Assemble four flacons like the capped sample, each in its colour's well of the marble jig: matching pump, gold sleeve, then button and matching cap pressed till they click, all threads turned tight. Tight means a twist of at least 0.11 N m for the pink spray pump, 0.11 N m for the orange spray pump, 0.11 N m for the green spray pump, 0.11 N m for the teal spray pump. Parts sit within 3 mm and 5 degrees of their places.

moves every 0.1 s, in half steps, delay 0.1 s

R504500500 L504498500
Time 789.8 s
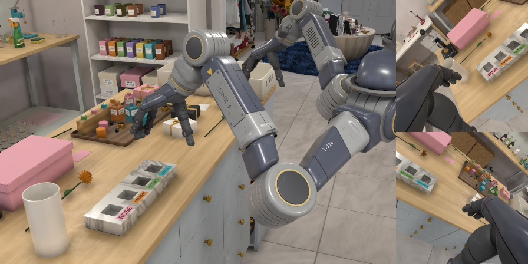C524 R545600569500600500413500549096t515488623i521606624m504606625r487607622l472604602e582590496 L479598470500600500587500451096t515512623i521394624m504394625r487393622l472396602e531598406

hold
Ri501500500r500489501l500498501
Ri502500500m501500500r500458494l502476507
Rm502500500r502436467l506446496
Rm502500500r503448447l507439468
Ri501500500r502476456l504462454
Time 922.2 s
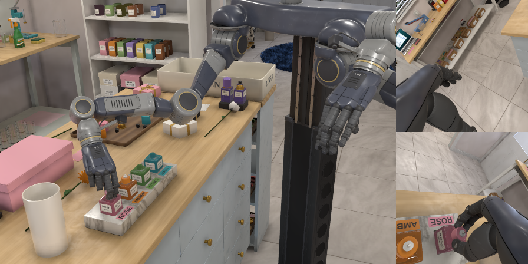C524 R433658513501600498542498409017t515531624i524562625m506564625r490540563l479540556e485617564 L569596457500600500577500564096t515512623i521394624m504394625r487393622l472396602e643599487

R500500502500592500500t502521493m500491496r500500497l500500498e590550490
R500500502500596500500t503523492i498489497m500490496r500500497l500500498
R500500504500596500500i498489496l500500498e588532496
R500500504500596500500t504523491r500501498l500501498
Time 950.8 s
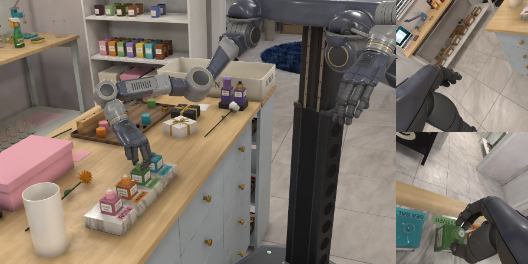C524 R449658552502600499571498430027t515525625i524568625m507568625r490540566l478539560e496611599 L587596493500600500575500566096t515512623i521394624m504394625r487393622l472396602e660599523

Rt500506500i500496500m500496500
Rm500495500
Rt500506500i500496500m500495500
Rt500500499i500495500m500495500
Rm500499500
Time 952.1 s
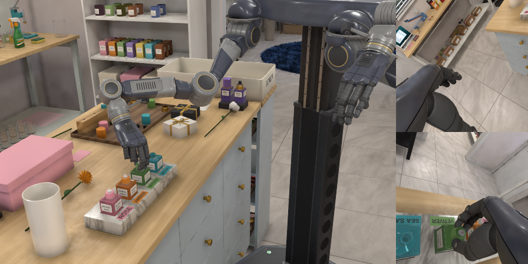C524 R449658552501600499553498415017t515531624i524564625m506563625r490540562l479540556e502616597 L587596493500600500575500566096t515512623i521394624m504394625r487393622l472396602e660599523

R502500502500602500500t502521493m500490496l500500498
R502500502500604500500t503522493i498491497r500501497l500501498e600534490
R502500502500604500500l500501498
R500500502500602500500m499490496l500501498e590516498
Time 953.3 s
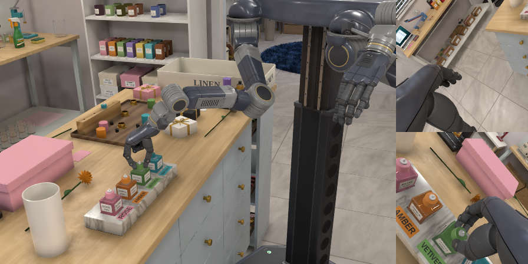C524 R450658552498600500401498512016t514531625i523563625m506563625r490543556l478542551e543623590 L587596493500600500575500566096t515512623i521394624m504394625r487393622l472396602e660599523

R498500500500596500500
R500500500502586500500
R500498502502562500500
R500498504500528500500
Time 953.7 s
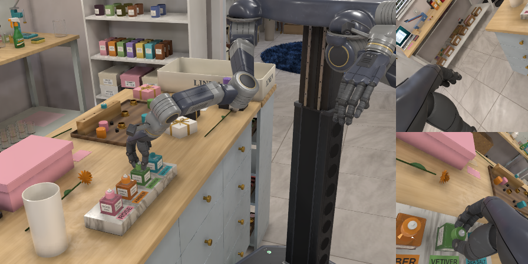C524 R450658552498600501433498574016t514532625i523563625m506563625r490543556l478542550e527610584 L587596493500600500575500566096t515512623i521394624m504394625r487393622l472396602e660599523

hold
R502498504500502498500
hold
hold
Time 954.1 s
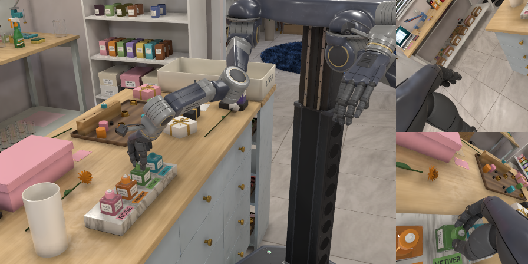C524 R450658552499600502443498582016t514532625i523563625m506563625r490543556l478542550e522607584 L587596493500600500575500566096t515512623i521394624m504394625r487393622l472396602e660599523

hold
hold
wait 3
R500498504500498500500t501511497i499495498m500495498
R500498504500494500500t500501500i500499500m500499500
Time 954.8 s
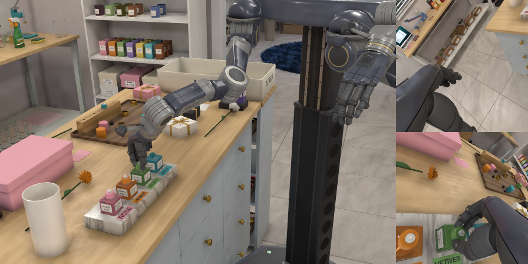C524 R450658552499600502443498582016t514531625i523563625m506563625r490543556l478542550e522607584 L587596493500600500575500566096t515512623i521394624m504394625r487393622l472396602e660599523

R500498504500492500500t500498500i500501500m500502500
R502498504500486500500t500498500i500503500m500503500
R502500502498464500500t500497500i500504500m500504500e546524501
R500500502498440500500t500495500i500505500m500505500r500499502l500499501
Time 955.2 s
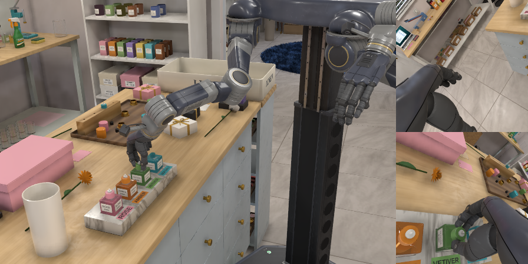C524 R449658552499600501435498576022t514529625i523565625m506566626r490543556l478542550e525609584 L587596493500600500575500566096t515512623i521394624m504394625r487393622l472396602e660599523

R502498504500420500500t500496500i500502500r500496504l501497503
R502498506500406502500m500501500r500499505l500498504
R500498506500402502500r500499503l501498506e558542525
R498498508500404502500t501500500r500501505e527542527
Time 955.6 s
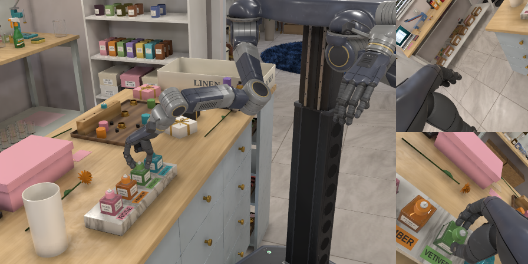C524 R450658552499600500402499522029t514525625i524569625m506569626r490541560l478540554e540620588 L587596493500600500575500566096t515512623i521394624m504394625r487393622l472396602e660599523

R498498506500406500500l501500504e501542528
R498498504500406500500l500500502
R500498504500406500500r500500502l500500502
R500500504500402500500
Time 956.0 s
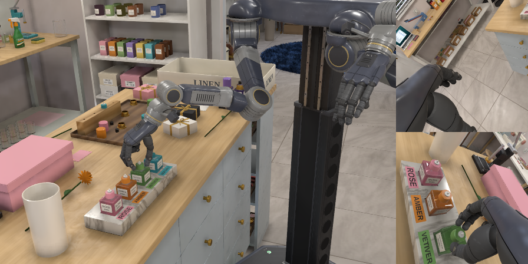C524 R449658552499600499412498452029t515525625i523568625m506569626r490541564l478539559e542627593 L587596493500600500575500566096t515512623i521394624m504394625r487393622l472396602e660599523

R500500502500398500500
R500500502498398500500r500499501e420488500
R500500504498398498500
R502500504500398498500
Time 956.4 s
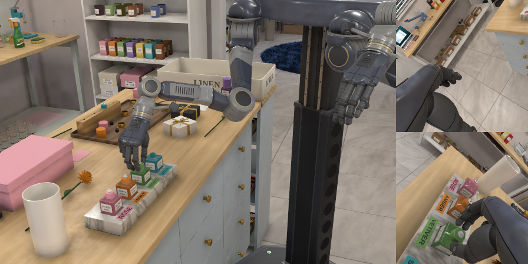C524 R449658552498600498469498405029t515525625i523568625m506569626r490541565l478539560e529628595 L587596493500600500575500566096t515512623i521394624m504394625r487393622l472396602e660599523

R502500504500398498500e400458506
R500498504500400498500
R500496504500408498500
R500498506500418500500
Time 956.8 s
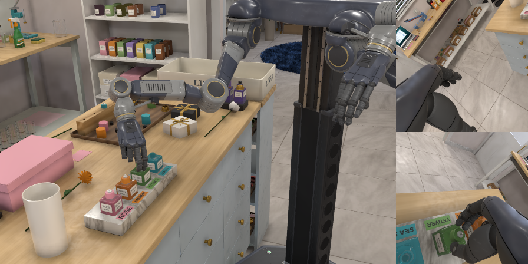C524 R449658552501600499544499410029t515525625i523568625m506569626r490540566l478539560e508620596 L587596493500600500575500566096t515512623i521394624m504394625r487393622l472396602e660599523

R502498506498446500500
hold
R502498504500496500500
hold
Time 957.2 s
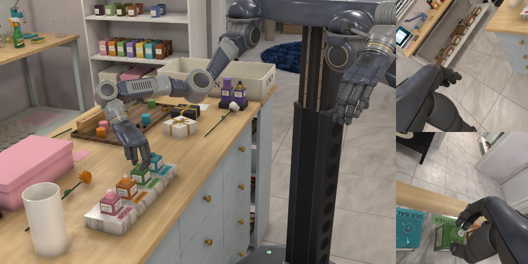C524 R449658552501600498570498429029t515525625i523568625m506569626r490540566l478539560e496612599 L587596493500600500575500566096t515512623i521394624m504394625r487393622l472396602e661599523

hold
R500500502
hold
Rt500507500i500495500m500494500
hold
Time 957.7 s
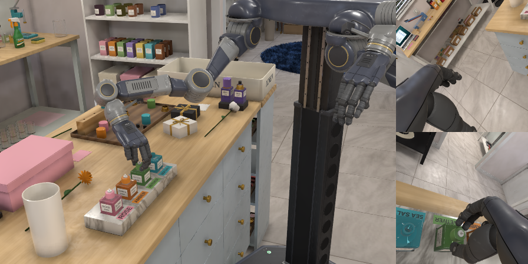C524 R449658552501600499570498429028t515525625i523568625m506569626r490540566l478539560e496612600 L587596493500600500575500566096t515512623i521394624m504394625r487393622l472396602e660599523

Rt500507499i500495500m500494499
Rt500502499i500495500m500494499
Rt500503499i500499500m500499500
Rt501513496i499495498m500496498r500500499l501500499
Rt502523493i499492497m500492496r500500497l501500497
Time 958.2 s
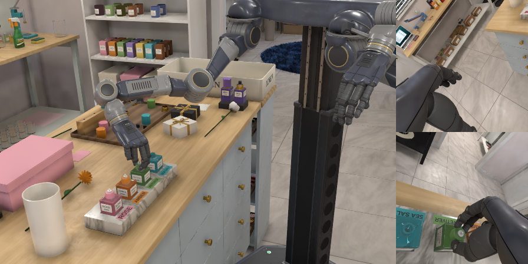C524 R449658552501600499570498429019t515529625i524563626m506562626r490540566l478539560e496612600 L587596493500600500575500566096t515512623i521394624m504394625r487393622l472396602e661599523

Rt503527490i498488496m500489495
R500498502500510500500t502525491r500500497l501500497
R502498502500536500500r500500497l501500497
R502500502500564500500e562542481
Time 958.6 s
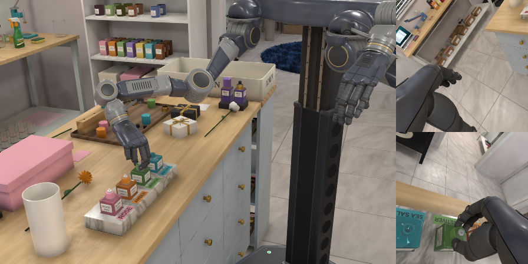C524 R449658552501600499568498427016t515532624i524563625m506562625r490540563l479539557e496613599 L587596493500600500575500566096t515512623i521394624m504394625r487393622l472396602e660599523

R504500504500584500500t503524491r500500497l500500498
R504500504500596500500r500500497l500500498
R502500502500600500500e596540488
R500500502500600500500
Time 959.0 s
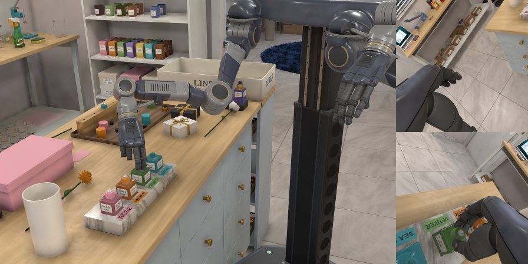C524 R449658552501600498515498401016t514532624i524563625m506562625r490540559l479539554e513623596 L587596493500600500575500566096t515512623i521394624m504394625r487393622l472396602e661599523

R500500502500600500500t504524491r499501498l500501499
R502500502500600502500e586516498
R502500500502600502500
R502500500502600500500r500502499l500501499
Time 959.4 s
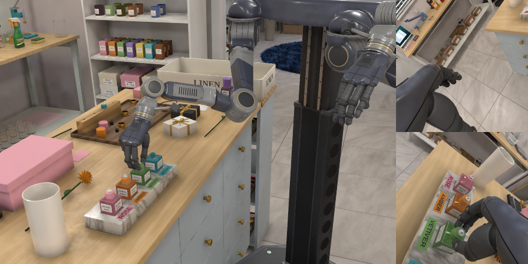C524 R449658552499600498442498419016t514532624i524563625m506562625r490540557l479540552e534629595 L587596493500600500575500566096t515512623i521394624m504394625r487393622l472396602e660599523

R502500500500598500500
R500500498500596500500
R500498498502596500500
R500498498502596500500
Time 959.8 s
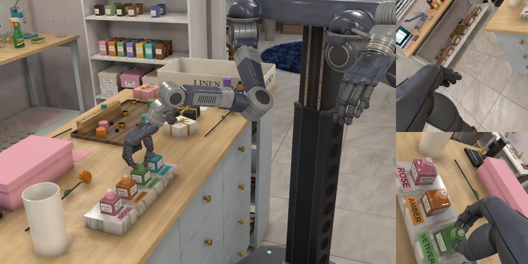C524 R450658552499600499402499480016t514532624i524563625m506562625r490542556l478541551e543627593 L587596493500600500575500566096t515512623i521394624m504394625r487393622l472396602e660599523

R500500500502598502500t506524491i498488496m499488495r500501499l500501500
R500500500502600500500
R498498502502592500500
R500498502500576500500t511523492m499486494
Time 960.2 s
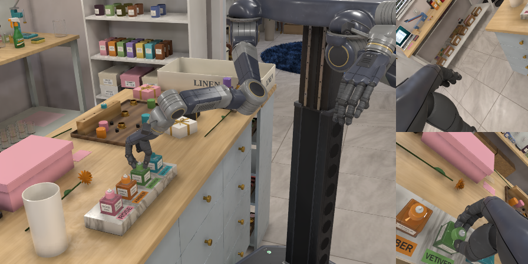C524 R450659552499600501414498551015t510532624i524562625m506564626r490543556l478542551e535617587 L587596493500600500575500566096t515512623i521394624m504394625r487393622l472396602e660599523

R500498504500544500500t513524492
R502496504500516500500t516523492
hold
Rt517523491
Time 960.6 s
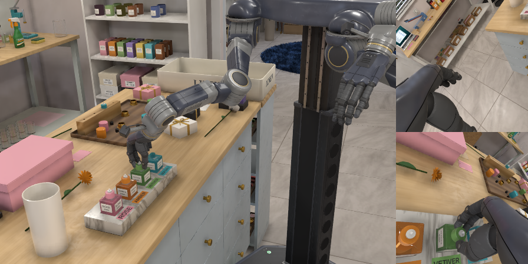C524 R450659552499600502438497578014t508533623i524562625m506563625r490543556l478542551e524610585 L587596493500600500575500566096t515512623i521394624m504394625r487393622l472396602e660599523

Rt513518495i498491497m500490496
Rt504506499i499497499m500497499
R500494502t500499500i500501500m500501500
Rt500498500i500502500m500502500
R500488504t501497500i500503500m500503500e500486494
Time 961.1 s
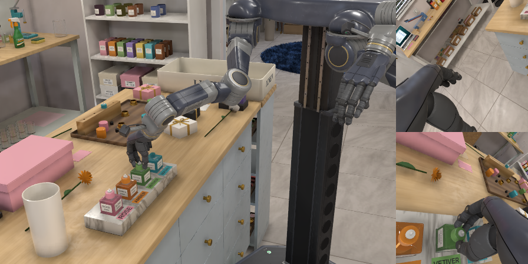C524 R449658552499600502438498578017t507532624i525563625m506565626r490543556l478542551e524609585 L587596493500600500575500566096t515512623i521394624m504394625r487393622l472396602e660599523

R500462504t501496500i500504500m500504500
R498438510t504490500i500508500m500508500r500498504l501498502
R479442548500492500500t505492500i499506500m500505499l500499502
R458462587500484500500t505494500i499504500r500498507l501498505
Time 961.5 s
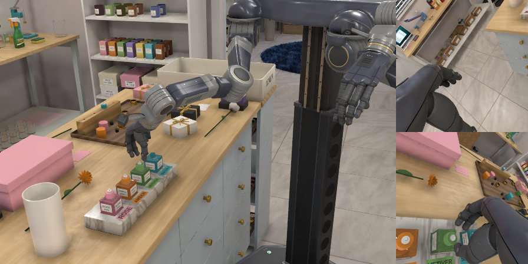C524 R449649553499600502437498578031t510524624i525569625m506571626r490542558l478541552e525606583 L587596492500600500575500566096t515512623i521394624m504394625r487393622l472396602e660599523

R446482611500478500500t504499501e516540514
R440494617500474500500r500500504e506538516
R440500621500470500500r500500502l500500502e496536518
R440500619500466500500t501500500m501501501r500500502l500500502e486532518
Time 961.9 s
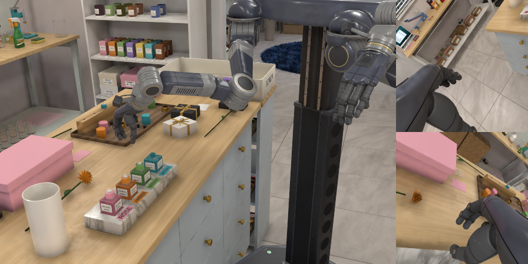C524 R436646577499600501424498566035t514521625i524572625m506572625r490541563l479539556e529614586 L587596493500600500575500566096t515512623i521394624m504394625r487393622l472396602e660599523

R442498619500464502500r500500502e474524517
R442498619502462502500l500500502e464516517
R442500619502460500500
R440500619500458500500
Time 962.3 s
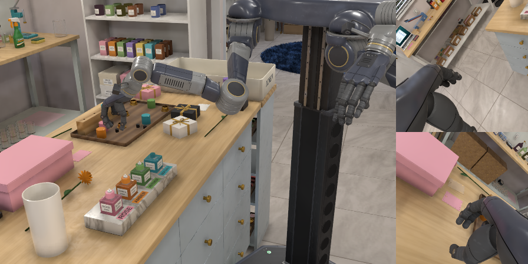C524 R423645602498600501409498542036t515521625i524572625m507573626r490541566l478539559e523619590 L587596493500600500575500566096t515512623i521394624m504394625r487393622l472396602e660599523

R440500621500458502500
R442500619500460502500
R442500617500460500500e401482550
R440498617500460500500e397476564
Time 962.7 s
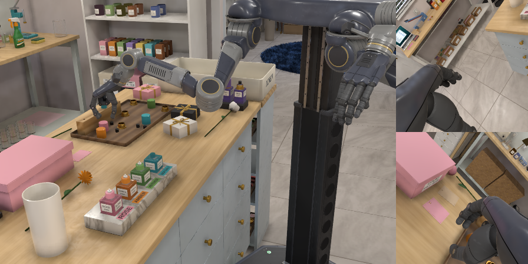C524 R409646628498600500401499513036t515521625i524572625m507573626r490541566l478539559e506619597 L587596493500600500575500566096t515512623i521394624m504394625r487393622l472396602e660599523

R440498619500460502500e398474578
R442500619500462502500e402472594
R442504619500466500500e412470606
R442508619500470500500e424466619
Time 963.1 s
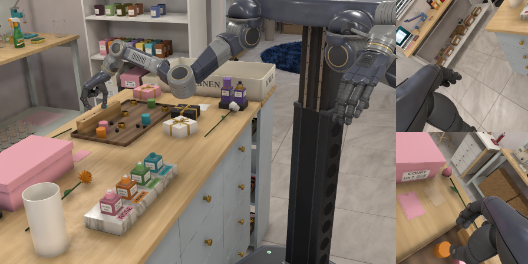C524 R395646654499600499401498483036t515521625i524572625m507573626r490541566l478539559e483613614 L587596493500600500575500566096t515512623i521394624m504394625r487393622l472396602e660599523

R446516613500474502500e440468625
R452524601502480502500e458472621
R467534569502488502500
R481540540500494502500
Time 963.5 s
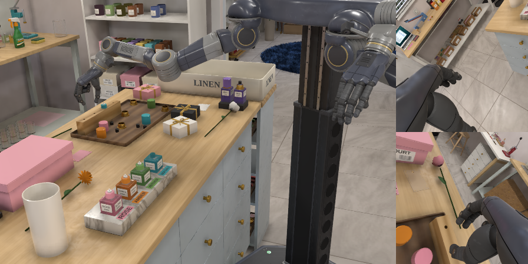C524 R384650677499600499406499466036t515521625i524572625m507573626r490541566l478539559e469605641 L587596493500600500575500566096t515512623i521394624m504394625r487393622l472396602e660599523

R492526514
R500508502
hold
hold
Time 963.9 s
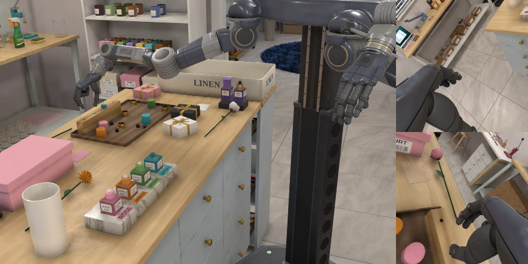C524 R382655681498600499407498464036t515521625i524572625m507573626r490541566l478539559e468605649 L587596493500600500575500566096t515512623i521394624m504394625r487393622l472396602e660599523

hold
hold
hold
R502500498
hold
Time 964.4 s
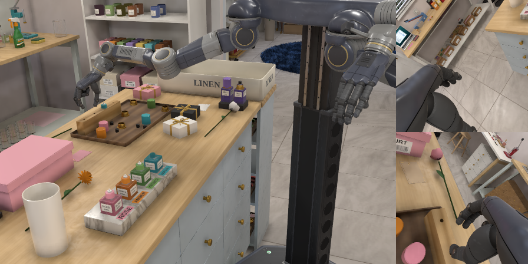C524 R382655680498600499407498465036t515521625i524572625m507573626r490541566l478539559e468606649 L587596493500600500575500566096t515512623i521394624m504394625r487393622l472396602e660599523

R502498500500498500500
hold
R502498502500500500500
R502498506500496500500
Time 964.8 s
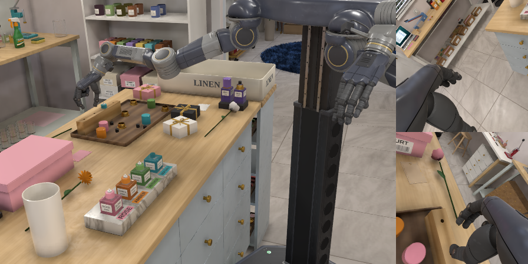C524 R382655680498600499407498464036t515521625i524572625m507573626r490541566l478539559e468606649 L587596493500600500575500566096t515512623i521394624m504394625r487393622l472396602e660599523

R500496512500490500500
R498496518500486500500
R498500520500484500500
R500500516500488500500
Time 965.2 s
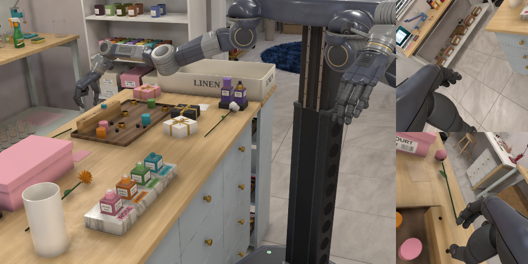C524 R381655683499600499410498456036t515521625i524572625m507573626r490541566l478539559e467604654 L587596493500600500575500566096t515512623i521394624m504394625r487393622l472396602e660599523

hold
hold
hold
hold
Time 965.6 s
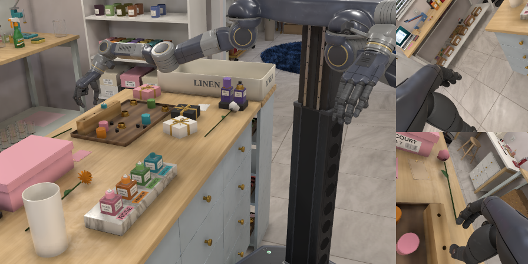C524 R381655684499600499412498453036t515521625i524572625m507573626r490541566l478539559e467602658 L587596493500600500575500566096t515512623i521394624m504394625r487393622l472396602e660599523

hold
R504500500
hold
hold
hold
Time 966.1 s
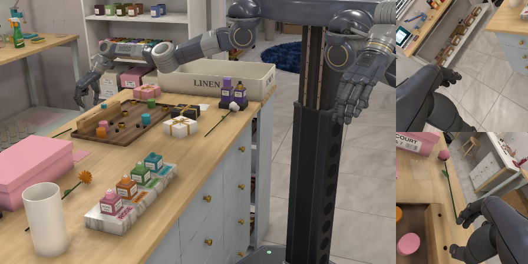C524 R381655684499600499412498453036t515521625i524572625m507573626r490541566l478539559e467602658 L587596493500600500575500566096t515512623i521394624m504394625r487393622l472396602e660599523

R520492496
R542486493
R558490489
R564496487500498500500
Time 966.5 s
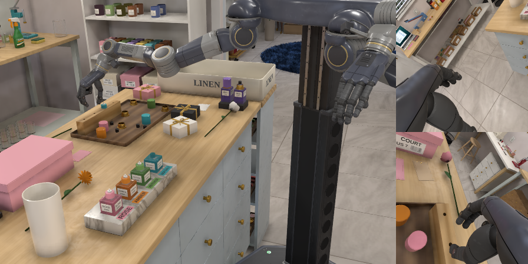C524 R387653683498600499412498453036t515521625i524572625m507573626r490541566l478539559e467605652 L587596493500600500575500566096t515512623i521394624m504394625r487393622l472396602e660599523

R554504489
R538510495e509512470
R520508498e504504484
hold
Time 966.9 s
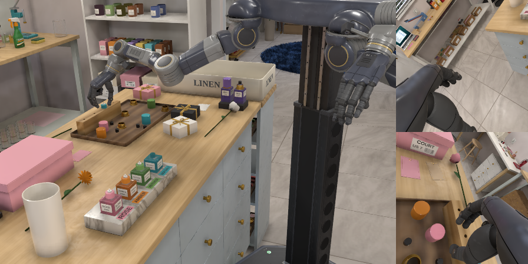C524 R397655681498600499412498453036t515521625i524572625m507573626r490541566l478539559e470610642 L587596493500600500575500566096t515512623i521394624m504394625r487393622l472396602e660599523

hold
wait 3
R502498502
hold
R500498502
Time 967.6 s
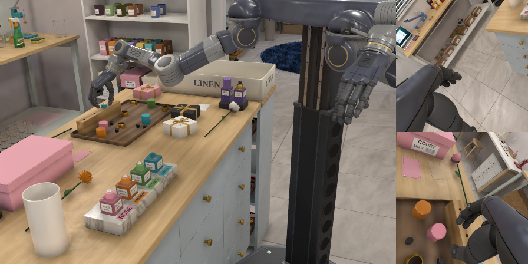C524 R397655681498600499412498452036t515521625i524572625m507573626r490541566l478539559e470611642 L587596493500600500575500566096t515512623i521394624m504394625r487393622l472396602e660599523

hold
hold
hold
R476486502
R448478503
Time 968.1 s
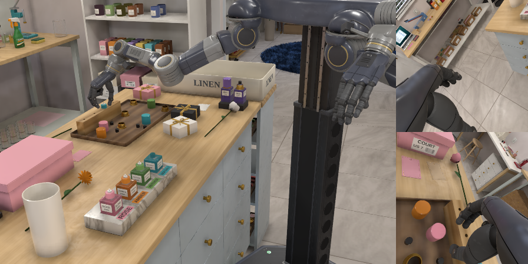C524 R397655681498600499412498452036t515521625i524572625m507573626r490541566l478539559e470610642 L587596493500600500575500566096t515512623i521394624m504394625r487393622l472396602e660599523

R444494503
R454516503
R474516501
hold
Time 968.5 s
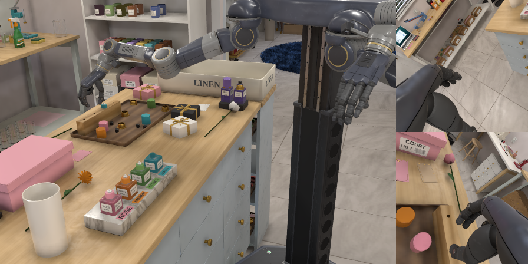C524 R385654681499600499412499452036t515521625i524572625m507573626r490541566l478539559e467605651 L587596493500600500575500566096t515512623i521394624m504394625r487393622l472396602e660599523

hold
hold
hold
hold
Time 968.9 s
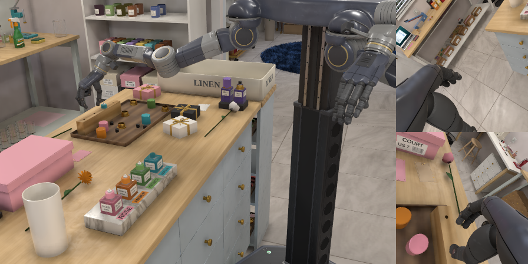C524 R384655681499600499412498452036t515521625i524572625m507573626r490541566l478539559e467605652 L587596493500600500575500566096t515512623i521394624m504394625r487393622l472396602e660599523

R511490526
R521484552
R531486577
R534496585
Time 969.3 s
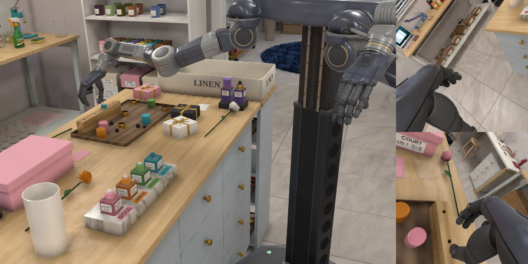C524 R386653687498600499412498453036t515521625i524572625m507573626r490541566l478539559e467604655 L587596493500600500575500566096t515512623i521394624m504394625r487393622l472396602e660599523

R529508573
R519514548
R512510524
hold
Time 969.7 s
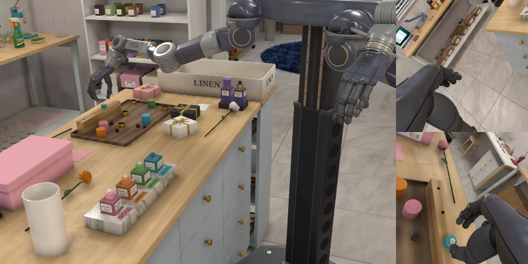C524 R392654702498600499412498452036t515521625i524572625m507573626r490541566l478539559e468604665 L587596493500600500575500566096t515512623i521394624m504394625r487393622l472396602e660599523

hold
hold
R502516500
R502534502
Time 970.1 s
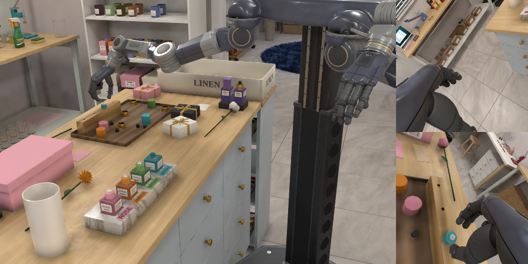C524 R392655703498600499412498452036t515521625i524572625m507573626r490541566l478539559e468604665 L587596493500600500575500566096t515512623i521394624m504394625r487393622l472396602e660599523

R502538502e504508502
R500530500
R500516498
hold
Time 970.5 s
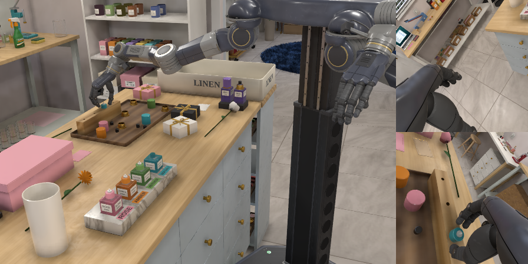C524 R392663703499600499412498452036t515521625i524572625m507573626r490541566l478539559e469606667 L587596493500600500575500566096t515512623i521394624m504394625r487393622l472396602e660599523

hold
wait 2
Rt500506500i500495500m500494500
hold
Rm500494500
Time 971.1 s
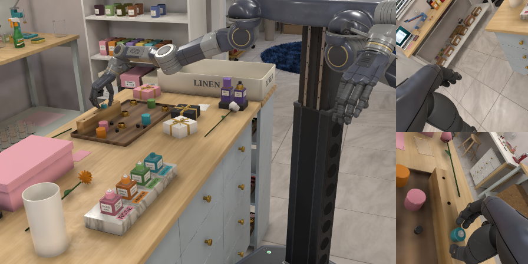C524 R392663703498600499412498452034t515522625i524571625m507572626r490541566l478539559e469607667 L587596493500600500575500566096t515512623i521394624m504394625r487393622l472396602e660599523

Rt500505500i500495500m500494500
Rt500505500i500495500m500494500
Ri500495500m500494499
Rt500499500i500495500m500499499
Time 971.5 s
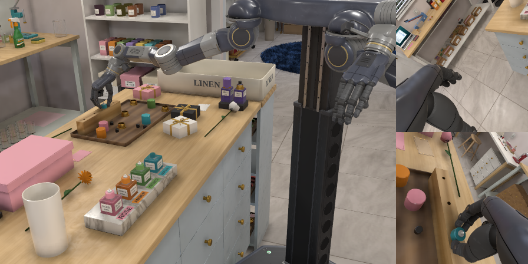C524 R392663703498600499412498452020t515529625i524564625m507564626r490541566l478539559e469607667 L587596493500600500575500566096t515512623i521394624m504394625r487393622l472396602e660599523

Rt500505499i500499500m500497499
Rt501513497i499497499m499494498r500500498l501500498
Rt502518495i499495498m499492497r500500497
R502482502t501514496i499495498m499493497l501500497
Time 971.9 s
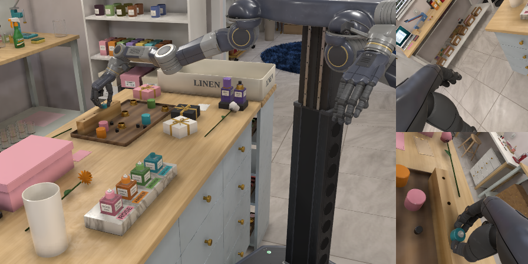C524 R392663703498600499412498452019t515529625i524563626m507563626r490541565l479539559e469607667 L587596493500600500575500566096t515512623i521394624m504394625r487393622l472396602e660599523

R502450502i499493498m500492497r500500497
R502414500r500500497l500500498
R504388498l500500498
R516392476500496500500r500500497l500501498
